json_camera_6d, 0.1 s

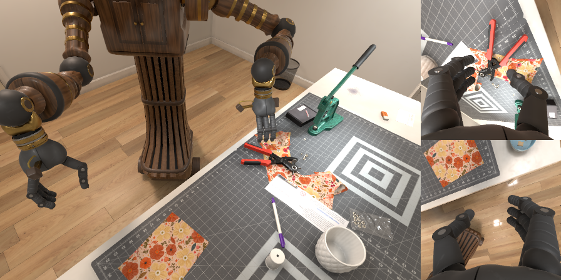R -368 131 591, 18 84 51, -86 38 -33, 62, tips 0 -41 145, 23 39 146, 0 39 146, -23 39 146. L 198 -27 859, 12 85 51, -3 -51 86, 59, tips 0 39 145, 23 -38 147, 0 -38 147, -23 -38 147. Camera 740, 4 -69 -73
{"right": {"position": [-0.368, 0.131, 0.591], "rotation": [0.470, 0.381, -0.796, -0.864, 0.383, -0.327], "gripper": 0.062, "thumb": [0.000, -0.041, 0.145], "index": [0.023, 0.039, 0.146], "middle": [0.000, 0.039, 0.146], "ring": [-0.023, 0.039, 0.146]}, "left": {"position": [0.198, -0.027, 0.859], "rotation": [-0.992, 0.121, 0.034, -0.033, -0.512, 0.858], "gripper": 0.059, "thumb": [0.000, 0.039, 0.145], "index": [0.023, -0.038, 0.147], "middle": [0.000, -0.038, 0.147], "ring": [-0.023, -0.038, 0.147]}}

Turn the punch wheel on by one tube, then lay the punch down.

{"done": true}
